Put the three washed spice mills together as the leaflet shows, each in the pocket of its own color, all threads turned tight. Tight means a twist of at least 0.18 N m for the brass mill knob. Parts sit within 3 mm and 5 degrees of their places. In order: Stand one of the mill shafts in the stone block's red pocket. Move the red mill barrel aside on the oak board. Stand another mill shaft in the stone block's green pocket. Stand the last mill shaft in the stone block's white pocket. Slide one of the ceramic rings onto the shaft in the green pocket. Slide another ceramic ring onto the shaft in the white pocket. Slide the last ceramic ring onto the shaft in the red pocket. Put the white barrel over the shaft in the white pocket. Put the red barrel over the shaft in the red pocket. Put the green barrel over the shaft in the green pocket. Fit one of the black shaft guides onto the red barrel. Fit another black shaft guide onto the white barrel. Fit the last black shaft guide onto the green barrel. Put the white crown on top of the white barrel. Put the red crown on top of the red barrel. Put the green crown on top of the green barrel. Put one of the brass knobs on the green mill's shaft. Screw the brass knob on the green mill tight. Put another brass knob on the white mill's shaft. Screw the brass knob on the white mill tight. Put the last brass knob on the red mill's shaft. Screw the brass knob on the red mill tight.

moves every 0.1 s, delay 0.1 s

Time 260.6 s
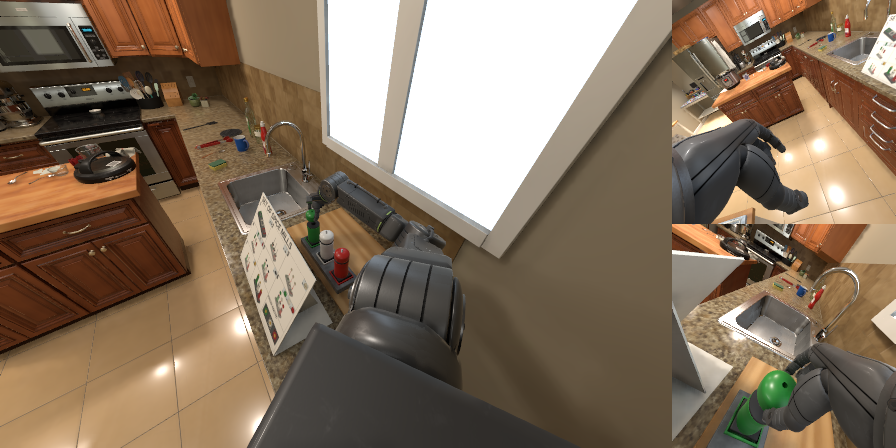C542 R475631408482598493458499591027t513512604i513567605m506538553r491536547l482535543e543593334 L375590187518597518571500430037t512495604i513427606m505463562r491466555l482467550e436565112 E435542

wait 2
R501501499
R501504499
R501506499
R501507499
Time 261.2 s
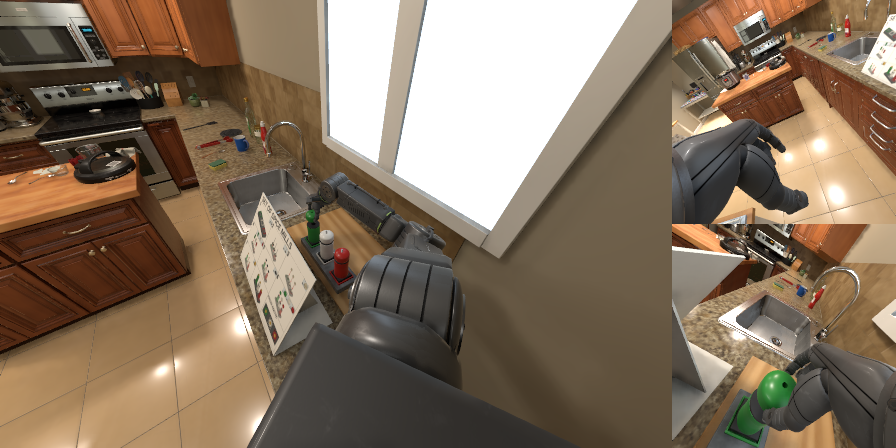C542 R475631408482598493458499591027t513512604i513567605m506538553r491536547l482535543e543594334 L375590187518597518571500430037t512495604i513427606m505463562r491466555l482467550e436565112 E435542

R501507499
R501507499
R501508499t503522495r500501500
R501507500
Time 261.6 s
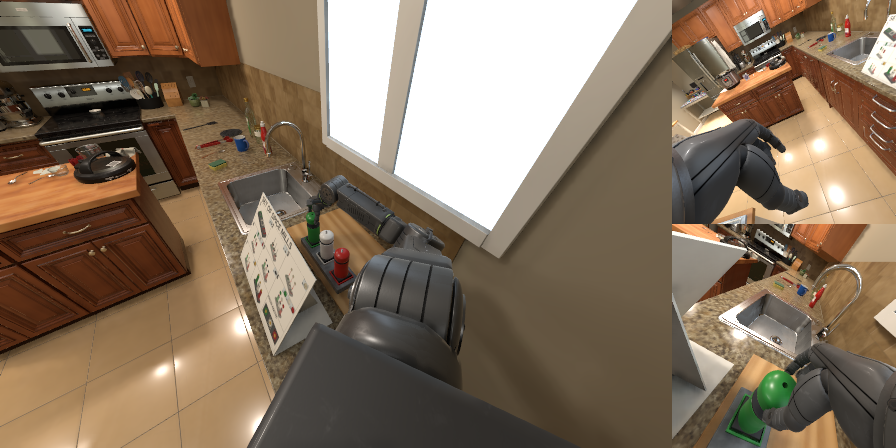C542 R475634408482598493458499591027t513512604i513567605m506538553r491536547l482535543e543595334 L375590187518597518571500430037t512495604i513427606m505463562r491466555l482467550e436565112 E435542

R501507500
R501506499
R501505499
hold
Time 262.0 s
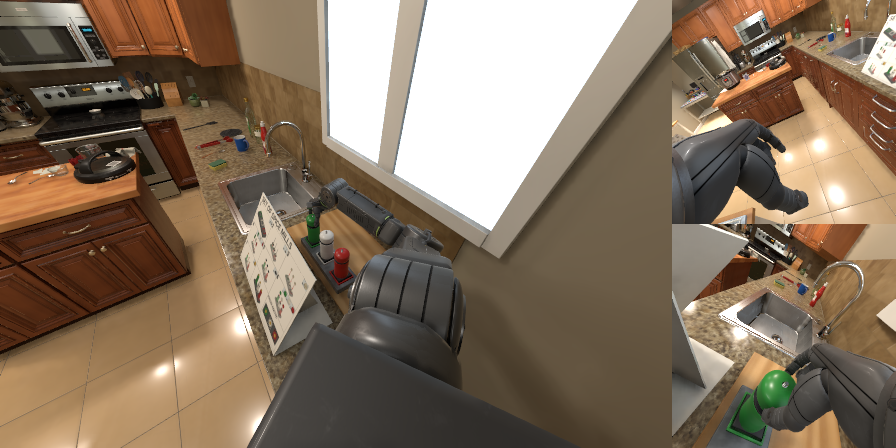C542 R475636408482598493458499591027t514512604i513567605m506538553r491536547l482535543e542595333 L375590187518597518571500430037t512495604i513427606m505463562r491466555l482467550e436565112 E435542

hold
hold
hold
Rt500513498i501486498
Rt500502500i500498500
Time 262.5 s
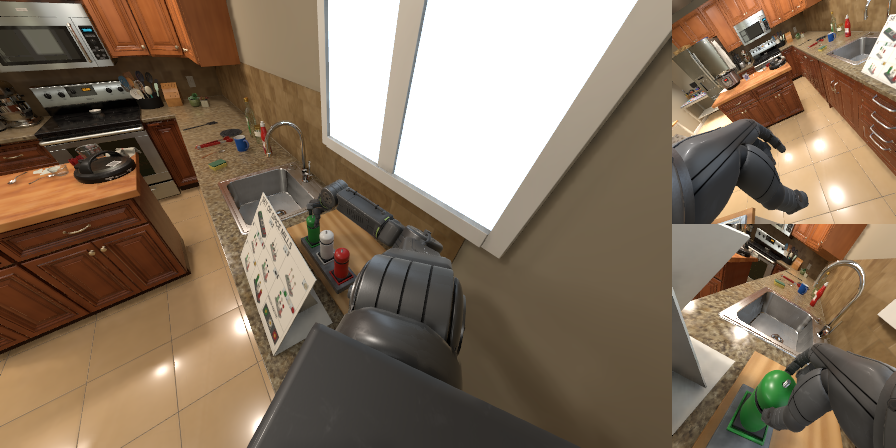C542 R475637408482598493458499591027t514512604i513567605m506538553r491536547l482535543e542596333 L375590187518597518571500430037t512495604i513427606m505463562r491466555l482467550e436565112 E435542

Rt500499500i500501500
Rt500499500i500502500
Rt500499500i500502500
Rt500498500i500502500
Rt500495500i500505500m500499503r500499502l500500501
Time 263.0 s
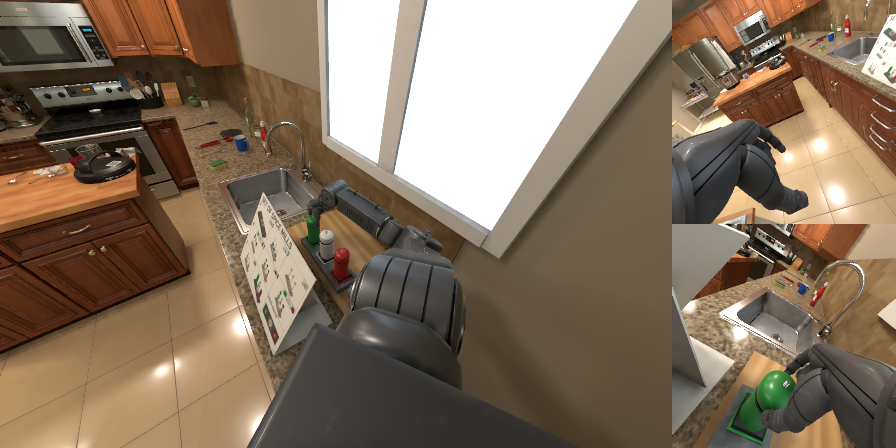C542 R475637408482598493458499591031t514510604i512569605m506538553r491536547l482535543e542596333 L375590187518597518571500430037t512495604i513427606m505463562r491466555l482467550e436565112 E435542

Rt499496500i500503500m500500505r500498503l500499502
Rm500500505r500498506l501498505
Rm500500505r500500504
Rm500499504r500500502
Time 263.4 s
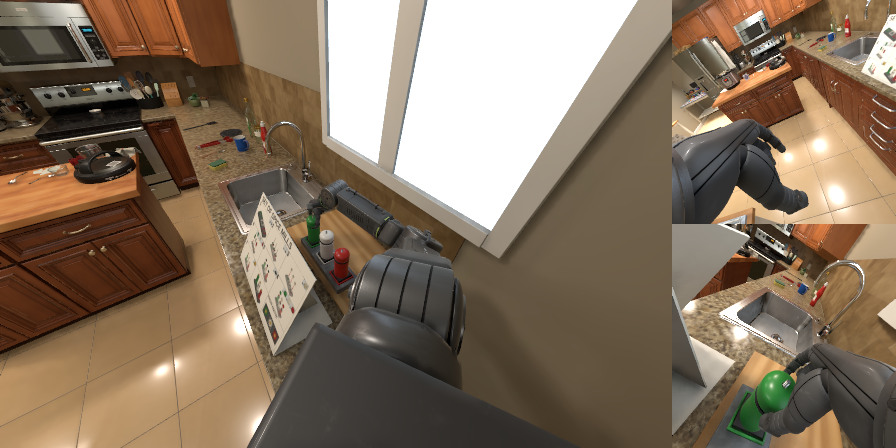C542 R475637408482598493458499591037t513506604i512573605m506538557r491534550l482533545e542596333 L375590187518597518571500430037t512495604i513427606m505463562r491466555l482467550e436565112 E435542

Rm500499503r500500502
Rl500500502
Rm500500501
Rr500500502
Rl500500501
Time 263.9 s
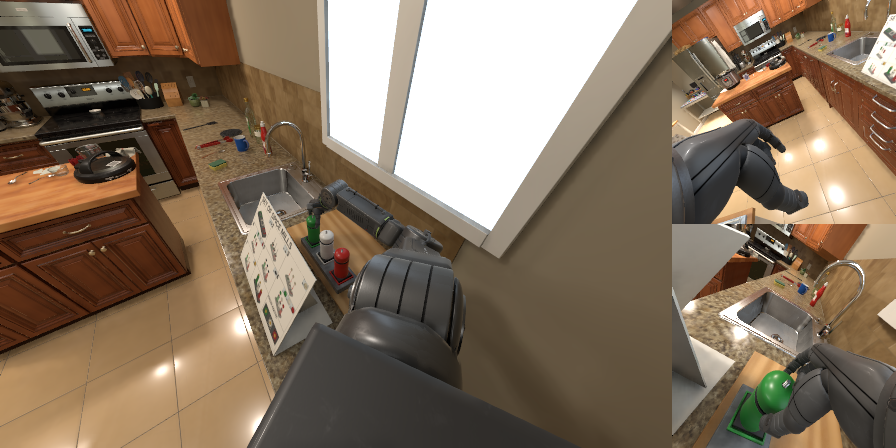C542 R475637408482598493458499591037t513505604i512573605m506537562r491534555l482533549e542596333 L375590187518597518571500430037t512495604i513427606m505463562r491466555l482467550e436565112 E435542

hold
R501493499
R501485499
R503472498500499499500
R506462495501497499500
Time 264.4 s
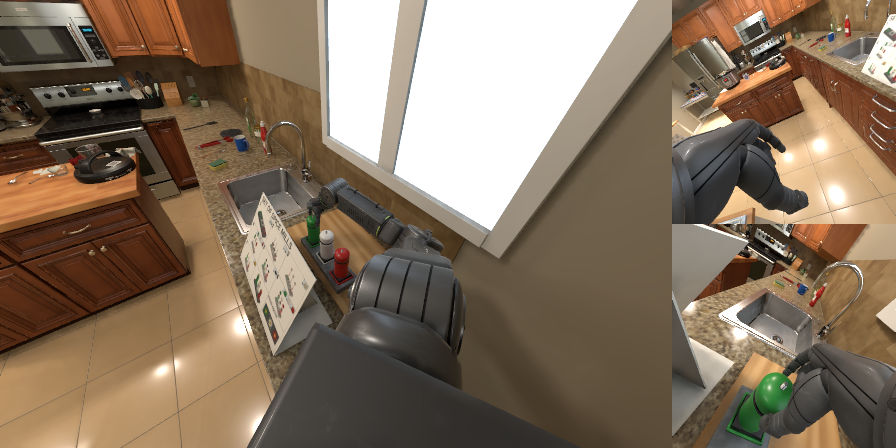C542 R475635408482598493458499591037t513505604i512573605m506537562r491534555l482533550e543595333 L375590187518597518571500430037t512495604i513427606m505463562r491466555l482467550e436565112 E435542

R514463490501494498500
R522473485501490498500
R532493479501486497500
R540511474502482496500
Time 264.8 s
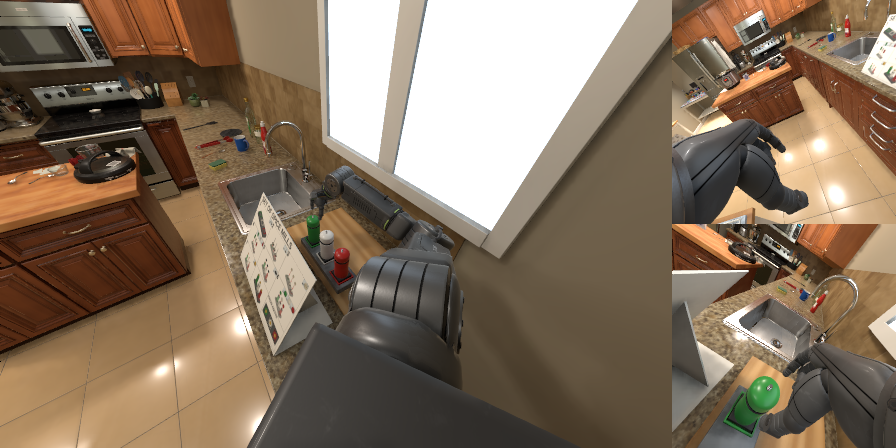C542 R480625405484599493452499588037t513505604i512573605m506537562r491534555l482533550e547592333 L375590187518597518571500430037t512495604i513427606m505463562r491466555l482467550e436565112 E435542

R546525471502480496500
R549531469503479495500
R550534468503478496500
R550535468503478496500
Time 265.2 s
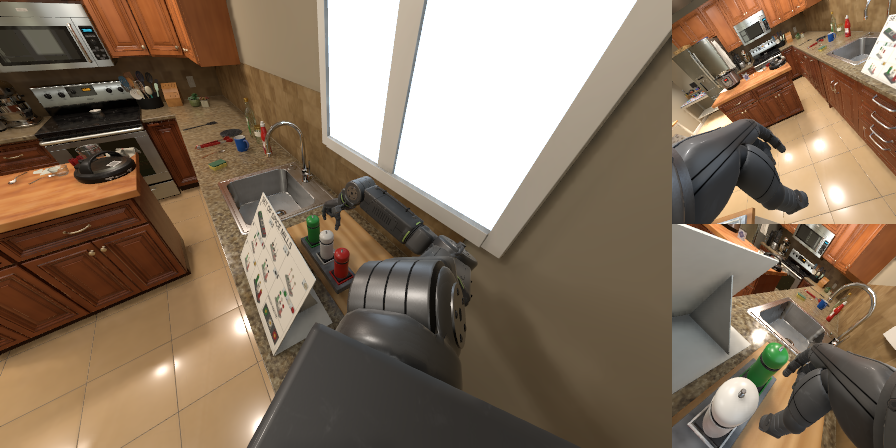C542 R494632396490599493434499575037t513505604i512573605m506537562r491534555l482533550e556595324 L375590187518597518571500430037t512495604i513427606m505463562r491466555l482467550e436565112 E435542

R550535468504478496500
R550535468504478496500
R550535467504478496500
R549535468504478496500
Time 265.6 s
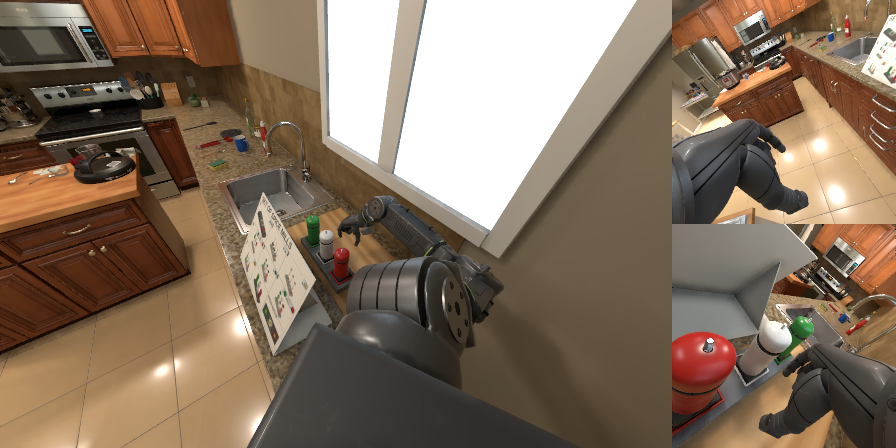C542 R510643386496600496418499557037t513505604i512573605m506537562r491534555l482533550e565598312 L375590187518597518571500430037t512495604i513427606m505463562r491466555l482467550e436565112 E435542

R545535471504480497500
R538534475503483497500
R527531482502488498500
R516526490
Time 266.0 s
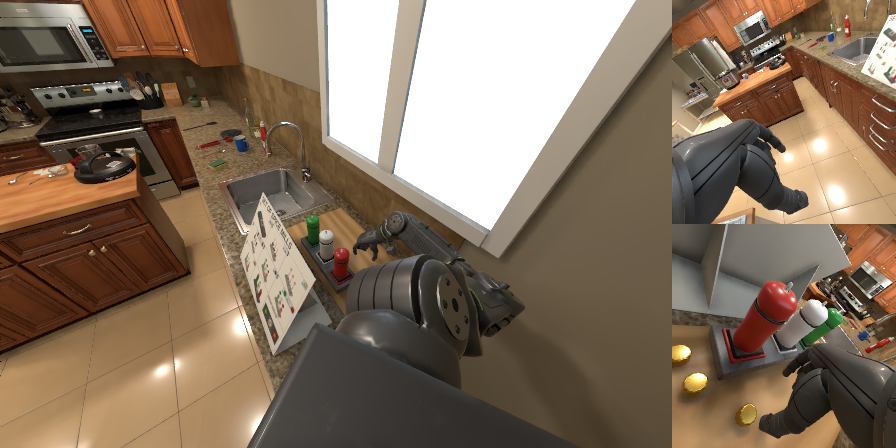C542 R523654377500600499408500538037t513505604i512573605m506537562r491534555l482533550e569600303 L375590187518597518571500430037t512495604i513427606m505463562r491466555l482467550e436565112 E435542

R507518496
hold
R501504499
hold
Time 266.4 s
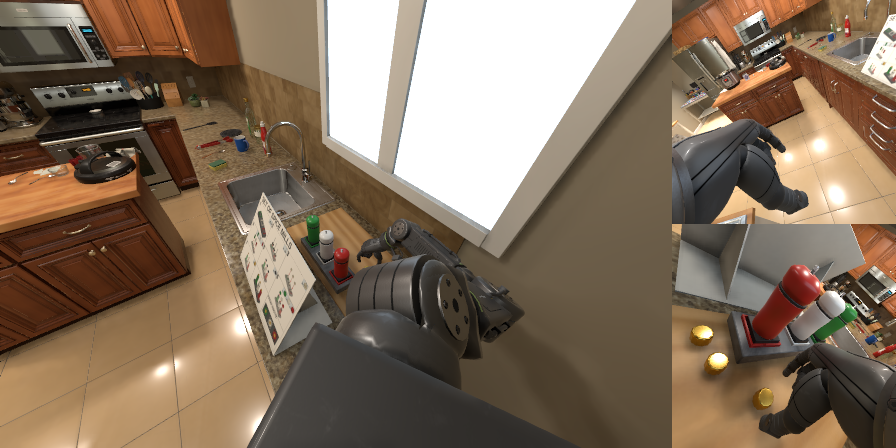C542 R526660375500600500406500534037t513505604i512573605m506537562r491534555l482533550e569601301 L375590187518597518571500430037t512495604i513427606m505463562r491466555l482467550e436565112 E435542

hold
hold
R500503500t499504500i500496500
R500506500t499510500i500491500
R500511500t500504500i500498500
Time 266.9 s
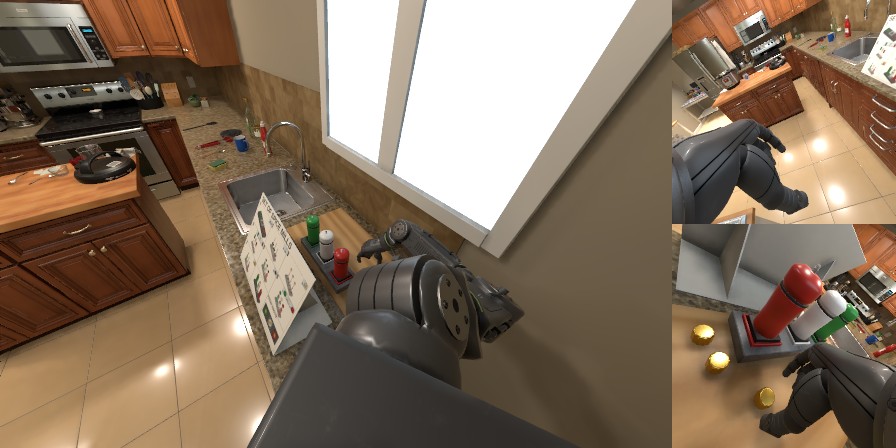C542 R526661375501600500406501534034t513507604i512571605m506537562r491534555l482533550e569601301 L375590187518597518571500430037t512495604i513427606m505463562r491466555l482467550e436565112 E435542

R500514500501499500500t501510499i501491499m500500499r500500498l501500499
R500516500t500502500i500496500m500500501r500499500l501500500
R500517499t500503500
R501515499t500504500i500495500m499500500
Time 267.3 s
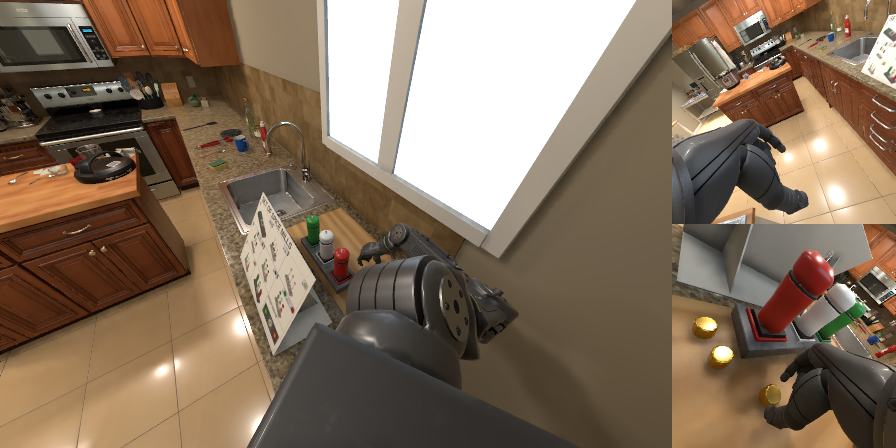C542 R526665375501600500406500534022t513515604i513563605m506537562r491534555l482532550e567603301 L375590187518597518571500430037t512495604i513427606m505463562r491466555l482467550e436565112 E435542

R500512499t501514498i502486497m500500497r500500498l500500498
Rt500501500i500501500m499500500r500501500l500501500
Rm500500501r500500501l500500501
R501501500t499494501i499507501l500500501
